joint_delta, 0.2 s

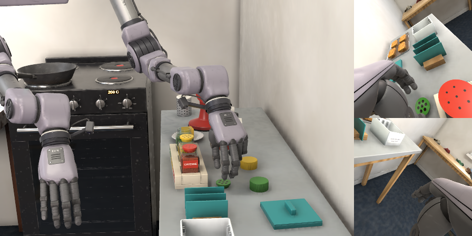R joints 33 -19 45 152 44 -161, 621 42 861, 0 0 -100, 100 0 0, 96, tips 15 -12 123, 26 105 124, 5 106 125, -16 106 122, -40 102 103. L joints 21 16 70 18 -55 -4, 591 407 888, 0 0 -100, -100 -3 0, 47, tips 15 -16 124, 23 -78 126, 5 -78 125, -11 -40 66, -27 -38 59. Torso joints 663. Base. Camera 1597 6 1352, -92 26 -30, 28 96 -2

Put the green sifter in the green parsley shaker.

R500500499500500501500 L509491442501547482496t500497500i500503500m500503500r500500501l500500501
